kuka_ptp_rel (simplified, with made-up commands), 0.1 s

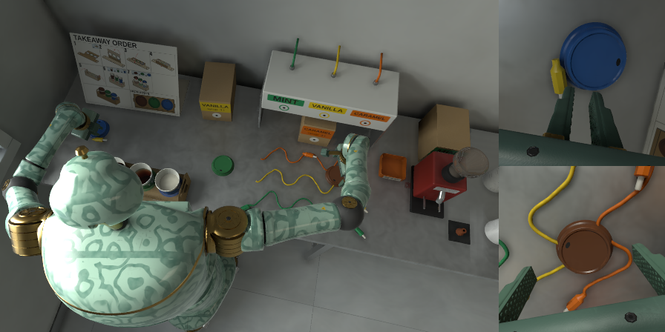R joints 72 85 -91 72 -106 78 -131, 357 -642 84, 0 0 -100, 100 9 0, 110. L joints 42 41 -38 88 79 -101 -54, 534 317 58, 23 -4 -97, 90 -37 23, 19. Torso joints 371. Base. Camera -105 -281 1277, 37 -1 -93, 0 -100 1

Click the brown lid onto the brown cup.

L: PTP_REL {A1 -2.51, A2 0.20, A3 0.67, A4 2.75, A5 -3.12, A6 1.55, A7 5.59}
L: GRIP(12.7)
